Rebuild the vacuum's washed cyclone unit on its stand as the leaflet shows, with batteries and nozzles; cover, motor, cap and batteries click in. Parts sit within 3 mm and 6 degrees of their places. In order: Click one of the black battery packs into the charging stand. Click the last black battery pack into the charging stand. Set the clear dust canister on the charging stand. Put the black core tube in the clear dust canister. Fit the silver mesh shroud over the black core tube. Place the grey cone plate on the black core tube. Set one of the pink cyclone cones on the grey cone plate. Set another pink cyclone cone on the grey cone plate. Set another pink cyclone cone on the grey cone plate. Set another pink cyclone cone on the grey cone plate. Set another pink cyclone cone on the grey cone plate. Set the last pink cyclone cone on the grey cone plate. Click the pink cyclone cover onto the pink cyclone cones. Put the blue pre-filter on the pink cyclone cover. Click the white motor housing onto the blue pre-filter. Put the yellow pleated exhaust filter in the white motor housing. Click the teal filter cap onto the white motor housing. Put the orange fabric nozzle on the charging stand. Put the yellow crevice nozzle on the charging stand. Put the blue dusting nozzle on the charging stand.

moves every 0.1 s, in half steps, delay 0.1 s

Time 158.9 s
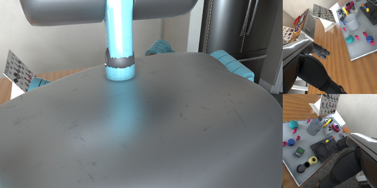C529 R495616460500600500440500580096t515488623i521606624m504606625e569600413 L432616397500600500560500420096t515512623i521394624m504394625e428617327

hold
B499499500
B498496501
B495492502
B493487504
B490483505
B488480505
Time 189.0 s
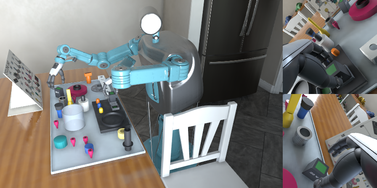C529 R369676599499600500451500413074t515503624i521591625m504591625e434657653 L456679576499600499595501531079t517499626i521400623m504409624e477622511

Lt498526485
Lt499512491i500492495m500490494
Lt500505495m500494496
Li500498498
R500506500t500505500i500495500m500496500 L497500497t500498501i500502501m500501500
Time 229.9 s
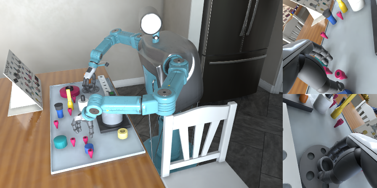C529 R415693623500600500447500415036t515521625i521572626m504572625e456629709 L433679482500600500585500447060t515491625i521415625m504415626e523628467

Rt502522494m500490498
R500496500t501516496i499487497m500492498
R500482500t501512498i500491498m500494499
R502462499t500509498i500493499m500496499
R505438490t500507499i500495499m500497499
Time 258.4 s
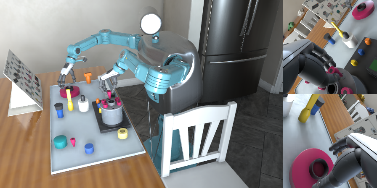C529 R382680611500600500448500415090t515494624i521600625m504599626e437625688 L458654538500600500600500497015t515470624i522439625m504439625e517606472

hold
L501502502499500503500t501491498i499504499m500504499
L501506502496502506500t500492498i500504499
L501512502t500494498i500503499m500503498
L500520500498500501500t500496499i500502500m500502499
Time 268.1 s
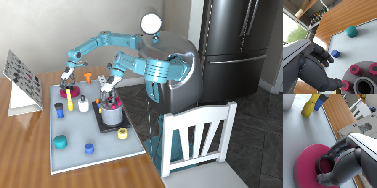C529 R382687610500600500447500415046t515516624i521576626m504576625e437628687 L458657507501600497556502583056t515489625i521418626m503418625e519599473

R500496500t504540487i499473492m501488496 L456546414503510501500
R498482501t504538488i499472492m501485496 L458560420501510502500m500496500
R501462497t503532491i499476494m500487497 L460566423501510502500
R512442487t503525494i499480496m500490498 L462566429501510502500
R526428473t502518497i500486497m500493499 L464562435501508502500e503530492
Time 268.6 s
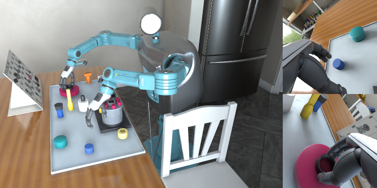C529 R383682610500600500447500415044t515517624i521576625m504575625e437625688 L446670485501600499563500578079t515501625i521406626m504406625e524610467

R542428454t502513498i500489498m500495499 L469554441501506502500e499522496
R556434440t501510499i500491499m500496500 L475546452501504502500e496516500
R562438433t501508499i499493499m500497500 L482536464501504502500e494514500
R566438432 L486524475
R565442430t501513498i499491498m501496499e485464461 L492514486
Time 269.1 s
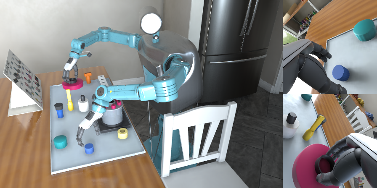C529 R394666598500600500447500415046t515515625i521575626m504575626e436618685 L440681473500600500567500575080t515501625i521406626m504406625e524614467

R564440428500500500500t501517498i500489498m501495499e485460456
R567442429t501519497i500487498m501494498e485458446 L500500500
R567452429t501521496i500486497
R571468423
R575486422t501520496i499487497
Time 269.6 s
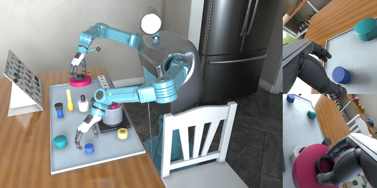C529 R412651579500600500447500415045t515515624i522575626m504574625e432609672 L439683471500600500567500574080t515501625i521406626m504406625e523615467

R576494419t501519497
R576496419t501518497i499488498e496474416
R577496417e502472409
R578498419e506478405
R576498419e512484403
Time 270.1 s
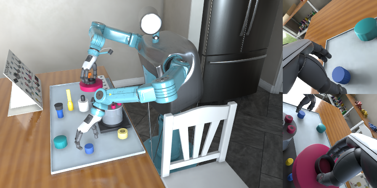C529 R432649558500600501447500415045t515515624i521575626m504574625e430602650 L439683471500600500567500574080t515501625i521406626m504406625e523615467

R574498420e518484407
R575500422e524488407
R572506425e529492409
R560508434e530496422
R550510446e529498435
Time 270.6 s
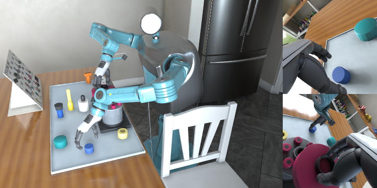C529 R454649535500600501447501415045t515515624i521575626m504574625e437598621 L439683471500600500567500574080t515501625i521406626m504406625e523615467

R539508462
R528506472
R513502484
hold
hold
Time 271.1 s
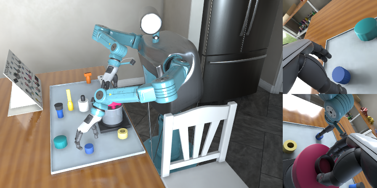C529 R461651527500600500447500415045t515515624i521575626m504574625e441599614 L439683471500600500567500574080t515501625i521406626m504406625e523615467

hold
hold
R498504501501500502500
R498512501
R500518500
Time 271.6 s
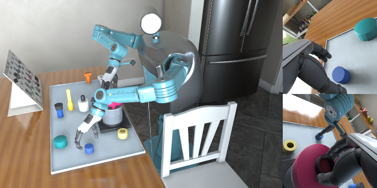C529 R461652527499600500447500415045t515515624i521575626m504574625e441599613 L439683471500600500567500574080t515501625i521406626m504406625e523615467

R500524500
R500526500e494522496
R500528500e492532495
R500528500e495532491
R500528500e496524495
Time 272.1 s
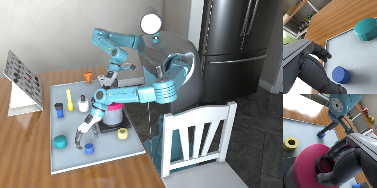C529 R461658527499600500447500415045t515515624i521575626m504574625e440604613 L439683471500600500567500574080t515501625i521406626m504406625e523615467

R500536500t502519497i499487497m500495499
R500536500t502522496i499485497m500493498
R501532502t502526495i499483496m500492498
R499518503503500501500t503529494i500482496m500491498
R500504504t503530494i500481496
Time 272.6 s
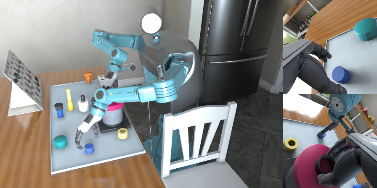C529 R461658526500600500447499415045t514514624i521574625m504574625e439606612 L439683471500600500567500574080t515501625i521406626m504406625e523615467

R501498504
R501494502
R501494502t502525495i499483496
Rt502520496i499486497m500493498
Rt501516498i499489498m500494499
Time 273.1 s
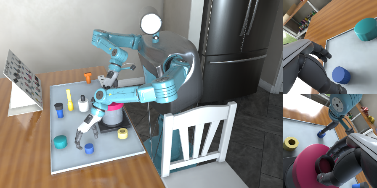C529 R461657527499600501447500415044t515515624i522575626m504574625e439605612 L439683471500600500567500574080t515501625i521406626m504406625e523615467

Rt501513498i499491498m500496499
R500498500t501509499i499493499m501497499 L500504500t500498500i500502500m500503500
R500500500t500504500i500498500m500499500 L500516500t500493500i500507500m500508500
R500504500t500501500i501500500m500501500 L503530501t500489500i500511500m500512500
Rt500499500i500501500 L503532501t500489500i500511500m500512500
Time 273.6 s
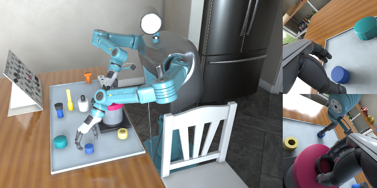C529 R461657527499600500447500415047t515514625i521576626m504575626e439605613 L439686471500600500567500574067t515495625i521412626m504413626e523616467

Rt500499500i500502500m500502500 L500526500t500490500i500511500m500512500
Rt500498500i500502500m500502500 L500518500t500490500i500511500m500512500
R500498500t500495500i500506500m500507500 L500510500t500490500i500510500m500505500
R500484500t500493500i500509500m500510500 L500504500t500491500i500506500m500505500
R495472504t500495500 Lt500497499i500504499m500503499
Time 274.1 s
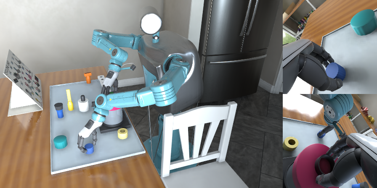C529 R461657527499600501447500415055t515510625i522580626m504580626e439605612 L439690471500600500567500574039t515481625i521427626m504427626e522618467

R479468517t500498500 Lt501483496i499514497m500510498
R459474533 Lt503473492i499521494m500512497
R439492547 Li499518495
R425514557e466514573 L500498500t502476494
R420528561e468518579 L500484500t501482496i500512497m500507498
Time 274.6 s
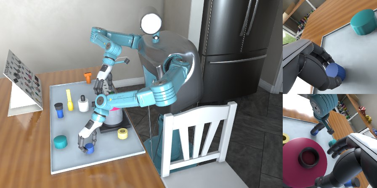C529 R451652535499600500447500415065t515507625i522586626m504586626e436604621 L439690471500600500567500574032t515478624i521431625m504431625e522618467

R420532561e473522579 L499464503t501487497i500509498m500505498
R422534560499500498500 L505442513t500491498i500506499m500504499
R422536560 L511428528t500494499i499505499m501503499
R426536558 L518422547t500495500i499503500m501502500
R431534554 L525424565t500496500e506462504
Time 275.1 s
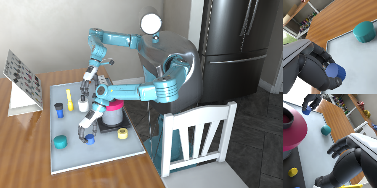C529 R428662552500600500447500415065t515507625i521586626m504586626e428612645 L441675476500600500567500574034t515480624i521431625m504431625e525612467

R441528546e498516550 L529426575t500497500i500502500e498456507
R450522538 L530428578t500498499
R464514529 L530426578
R474516521 L530432578i500501499
R483508511 L529434581t500498500
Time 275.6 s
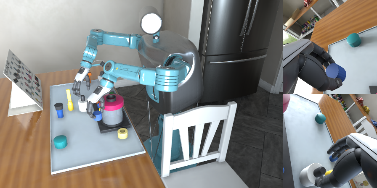C529 R417667561500600500447500415065t515507625i521586626m504586626e427616655 L448657495499600500567501574035t515482624i521431626m504431626e525604469

L533440586t500496500i500502500e478450528
L534456590t500492499i500504499
L534478588t501487498i500506499m500503499
L528494579t500490499i500505499
L526504567t500493499i500503499
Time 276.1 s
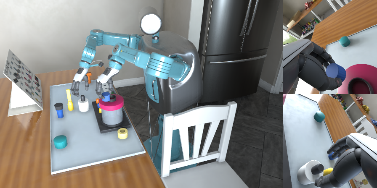C529 R415668562500600500447500415065t515507625i521586626m504586626e427617656 L457646519499600500567501574034t515480624i522431625m504431626e516592478

L520506552t500495499m500503499
L514506537t500496499i499502499m500502499
L508504521t500497500i499502500
Lt500495499
Lt501490499i500504500m500503500
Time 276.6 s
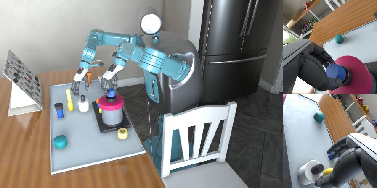C529 R415668562500600500447500415065t515507625i521586626m504586626e427617656 L461647528500600500567500574035t515481624i521431625m504431625e511589482

Li500505499m500503499
Lt500493499i500504499
L497504499499500498500t500496499i500503499m500503499
L497508497t500497499
L497514497t500497500i500502500
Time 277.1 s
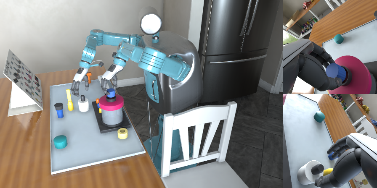C529 R415668562500600500447500415065t515507625i521586626m504586626e427617656 L460648527501600500567500574035t515481624i521431625m504431625e511590482

L499518498t500495500e497500503
L500520500t500491499i500504499m500503499e494504502
L500520500t500493499e494504502
L500518500t500495499i500503499m500502499e494508500
L502512499t500496500i500502500
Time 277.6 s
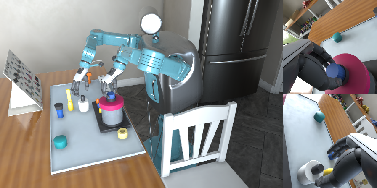C529 R415668562500600500447500415065t515507625i521586626m504586626e427616656 L460653527501600499567500574034t515481624i522431625m504431625e510591482

Lt500497500
hold
hold
R499524498t500503500i500498500m500497500 L500500500t500498500i500501500m500501500
R499548498t500508500i500493500m500491500 Lt500499500
R500552500t500512500i500489500m500488500 Lt500501500i500499500m500499500
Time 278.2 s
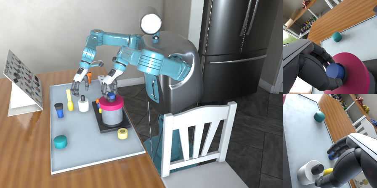C529 R415671562500600500447500415063t515508625i521586626m504585626e427619656 L460653527501600500567500574035t515482625i522431626m504431625e509591482

R500540500t500511500i500489500m500488500 L500496500t500501500i500498500m500499500
R502526499t500510500i500488500m500487500 L500484500t500502500i500497500m500497500
R502516499t500510500i500487500m500487500 L502474495500502500500t500503500i500497500m500497500
R500508500t500510500i500487500m500492500 L510474481500514500500t500505500i500493500m500492500
Rt500510500i500493500m500494500 L519484467500526500500t500509500i500488500m500488500
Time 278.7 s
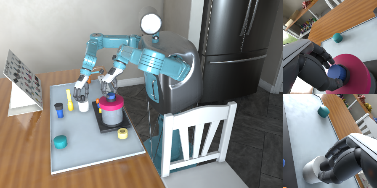C529 R416679562500600500447500415028t515524625i521567626m504566626e427623655 L461650526501600500568500573041t515484625i522428626m504428625e513591480

Rt500504499i499495499m500497499 L522498462500534500500t500513500i500484500m500484500
Rt502517494i499488495m501491497 L521508464500536500500t501516500i499482500m500482500
Rt504531487i499478491m501488495 L518512468500538500500t501516500i499484500m500483500
R499496498t504534485i499477490m501488495 L516514470500538500500t500509500
R500480500t504534485m500487494e501482497 L516514470500536500500t500503499
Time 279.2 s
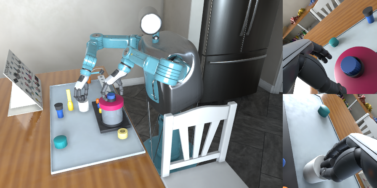C529 R415679562500600500447500415016t515530624i523560625m504560625e427623655 L466650517501600499588500548085t515504625i521404626m504404626e532600468

R501462497t504532486m500487495 L517516472500536500500
R510438492t504529488i495481492m501488495 L517514472500538500500
R521422483t504524491i495484494m501489496 L517516472502538499500
R538414470t504519494i496487496m501492497 L516516470502536499500
R553416460t504514496i499489496m501493497e507444457 L516520470500536500500
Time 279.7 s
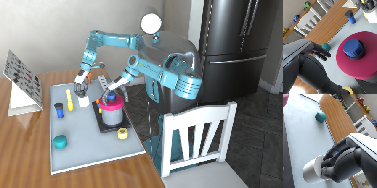C529 R417668560500600500447500415015t514531624i522560625m503560626e427616654 L470654510501600500598500519088t515505624i521401626m504401625e547610464

R560416455t503510498i499491497m501494498 L516536470500536500500
R559418454t502507498i499493498m501496498 L516554470500532500500
R561420453t501506499i499495499 L515574473500526500500
R563420452t501506499i499496499m501498499 L513586478500520500500
R564424450t501509498i499494498m501497499 L512580482500514500500
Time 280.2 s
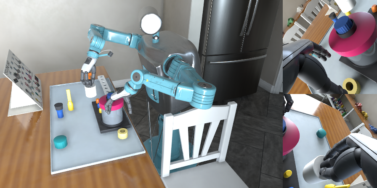C529 R433646548500600500447500415017t516529624i522561626m503560625e430603641 L474666503500600500599499489089t515505624i521401626m504401625e561620464

R568430448t501510497 L509568486500510500500
R571450445e536458437 L506552489500508500500
R571470445e538466436 L505536492
R564492450t500511497i499492497m500495498e533482440 L502518495
R556502457t501513497i499491497e527492449
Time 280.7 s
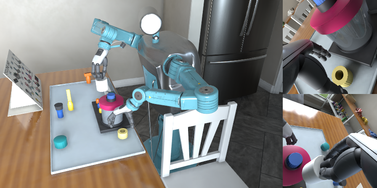C529 R451631534500600500447500415017t516529624i521561626m504560626e439592624 L476682499501600500598499480089t515505624i521401626m504401625e565624465

R543506466t501514496m500494497e523496459
R532506477t501515496i499490497m501494497e520488475 L501500502
R517502487e513490489
Re507490497
R498500501
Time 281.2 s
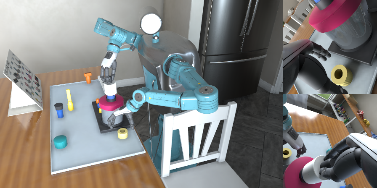C529 R461632526500600500447500415016t516529624i521560626m504560625e445589615 L476683499501600500598499480089t515505624i521401626m504401625e565624465

hold
Rt500513496i499491497
hold
R501500502498500501500
R503500503497500503500
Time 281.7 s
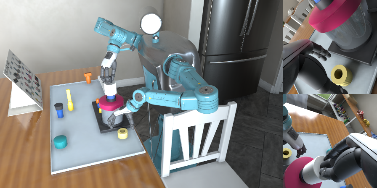C529 R461632526500600500447500415017t515529624i521560626m504560625e445589615 L476683499501600500598499480089t515505624i521401626m504401625e565624465

R503506503495498504500
R500514500
R500522500500500500500
R500528500
R502530499
